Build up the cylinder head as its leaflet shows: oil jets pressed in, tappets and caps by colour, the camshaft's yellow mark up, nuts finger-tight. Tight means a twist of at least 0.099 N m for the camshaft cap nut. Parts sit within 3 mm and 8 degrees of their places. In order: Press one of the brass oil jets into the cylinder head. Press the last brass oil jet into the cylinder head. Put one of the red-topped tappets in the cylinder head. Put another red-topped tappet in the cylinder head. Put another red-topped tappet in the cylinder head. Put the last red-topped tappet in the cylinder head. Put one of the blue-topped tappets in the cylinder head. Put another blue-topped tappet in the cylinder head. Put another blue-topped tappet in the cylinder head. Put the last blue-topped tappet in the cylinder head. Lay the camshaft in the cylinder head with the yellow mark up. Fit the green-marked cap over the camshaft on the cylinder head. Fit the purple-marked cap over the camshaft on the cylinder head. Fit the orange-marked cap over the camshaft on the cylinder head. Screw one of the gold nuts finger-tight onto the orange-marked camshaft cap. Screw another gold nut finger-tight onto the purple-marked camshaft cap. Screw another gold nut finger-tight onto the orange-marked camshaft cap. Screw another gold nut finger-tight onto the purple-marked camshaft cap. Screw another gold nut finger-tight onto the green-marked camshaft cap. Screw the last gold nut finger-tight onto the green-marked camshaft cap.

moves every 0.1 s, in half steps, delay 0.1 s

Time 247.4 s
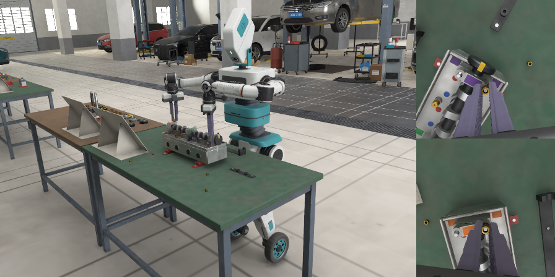C517 R441644811500600500594500534012e441598883 L497644724501600500478500402012e564584691

R502500500500500500509 L500500500500500500509
hold
hold
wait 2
R500500500500492498500 L500500500500492500500
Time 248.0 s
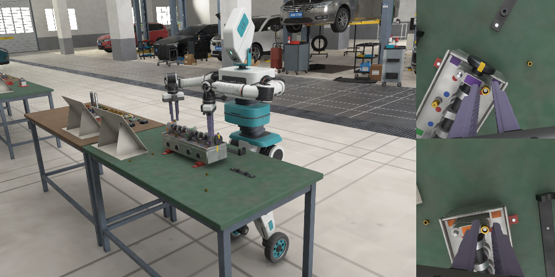C517 R442644811500600501594500534021e441598883 L497644724501600500479500402021e564584691

R500500500500452500500 L500500500500450500500
R500500500500408500500e500494500 L500500500500408500500e500490502
R500500500500388500500 L500500500500390500500
R498498500500386500500 L500498500500386500500
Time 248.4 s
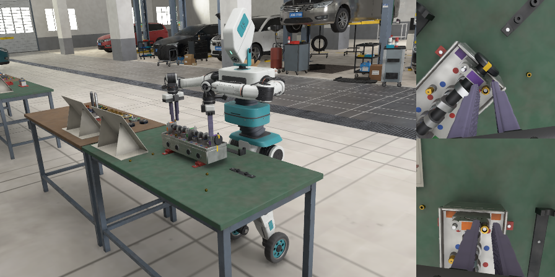C517 R442644811500600501560499580021e441598883 L497644724501600500535500406021e564583691

R500500500500384500500 L500500500500384500500e502492500
R500500500500384500500 L500500500500384500500
R500500500500384500500 L500500500500384500500
R500500500500386500500 L500500502500384500500e502490500
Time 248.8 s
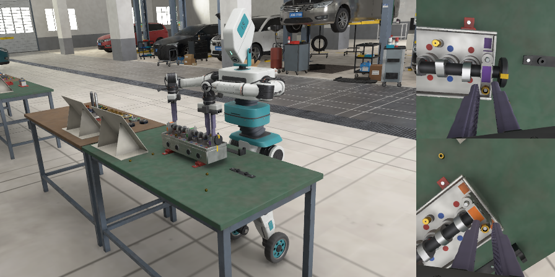C517 R442644811500600500488499599021e441598883 L497644724500600500590500457021e565582691

R500500500500386500500 L500500500500386500500
R500500500500384500500 L500500500500386500500
R500500500500384500500 L500500500500384500500
R500500498500386500500e500494502 L500500500500384500500e504486501
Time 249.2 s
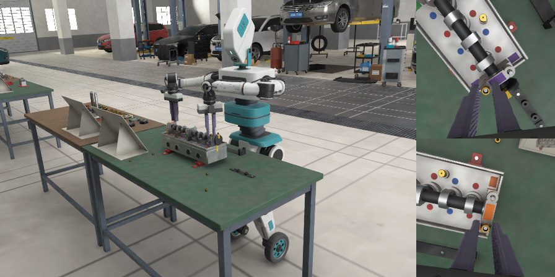C517 R442644811500600500416500555021e441599883 L497644724500600501591500541021e565580691

R500500500500386500500 L500500500500384500500
R498500500500384500500 L500498498500384500500
R500500500500384500500 L500500500500386500500
R500500500500384502500 L500500500500386500500e500488502
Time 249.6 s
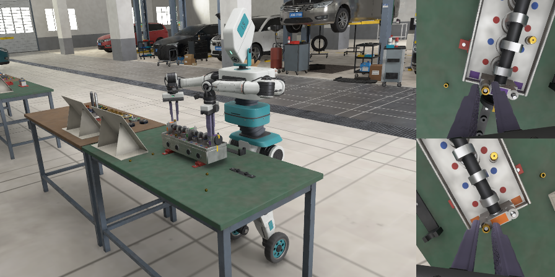C517 R441644811500600500404500471021e441598883 L497644724499600500526500596021e566578691

R500500500498384502500 L500500500500386500500
R500500500500386500500 L500500500500384500500
R500500500500386500500 L500500500500384500500e497488504
R500500500500384500500 L500500500502386500500
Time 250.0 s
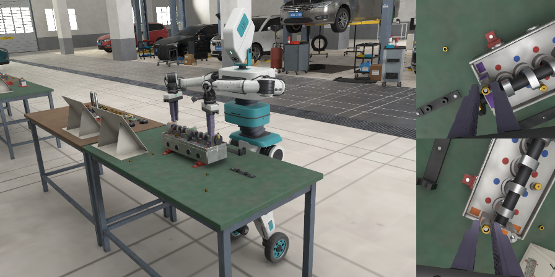C517 R442644811500600500460500408021e442599883 L497644724499600499443500582021e565576692

R500500500500384500500e500496502 L500500500502386500500
R500500500500386500500 L500500500500384500500
R500500500500386500500 L500500500500384500500e499484504
R500500500498392500479 L500500500500392500479
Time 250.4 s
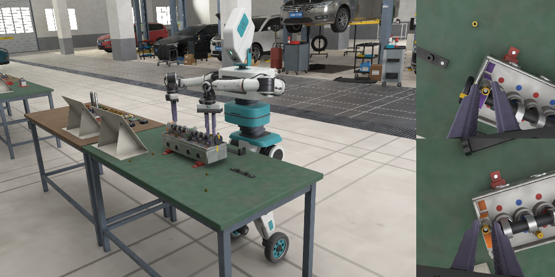C517 R442644811501600500545500411021e441598883 L497644724500600499400500510021e565573693

R500500500498432500500 L500498500500434500500
L500500500500478500500
R500500500 L500500500500496500500
hold
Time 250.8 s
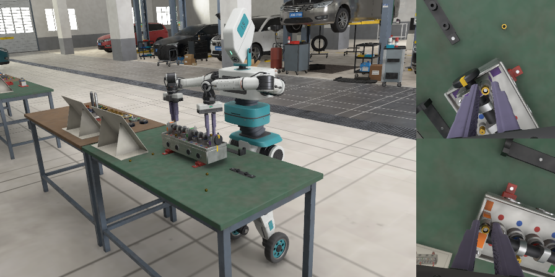C517 R442644811501600500577499436013e442599883 L497644724501600499405500469014e565572693

R500500500500500500500
R500500500500508500500 L500500500500508500500
R500500500500548500500 L500500500500548500500
R500500500500592500500 L500500500500592500500
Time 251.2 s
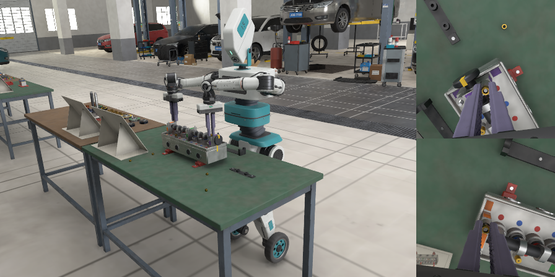C517 R442644811501600500572499430012e442599883 L497644724501600499403500476012e565573693

R500500500500612500500 L500500500500612500500e500508498
R500500500500614500500 L500500500500616500500
R500500500500614500500e500494500 L500500500500616500500
R500500500500616498500 L500500500500614500500
